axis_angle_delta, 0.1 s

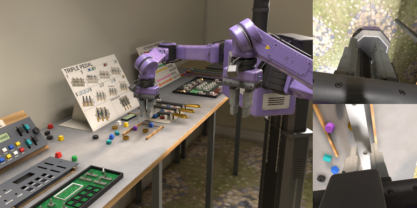R 486 -81 93, 1 1 -100, -80 60 0, 21. L 309 441 264, 0 0 -100, 61 -79 0, 27. Base. Camera 736 1379 597, -19 -94 -30, -98 20 0

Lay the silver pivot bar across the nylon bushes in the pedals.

right position: -2.1 -8.1 0.0; rotation: -0.59 0.81 -0.04 0.6; gripper: 0.0
left position: 0.0 0.0 0.0; rotation: 0.98 -0.19 -0.04 0.1
base: 0.0 0.0 0.0
